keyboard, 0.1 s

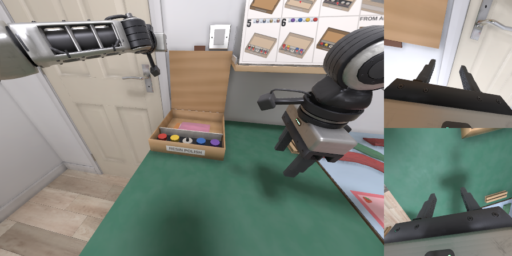R 216 220 210, 3 99 16, 19 -17 97, 59. L -142 6 588, -3 10 99, -100 -1 -3, 59. Base. Head 3 33. Camera 367, 0 55 84, 100 0 0

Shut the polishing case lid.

L> d1 B 0 0 -0.7
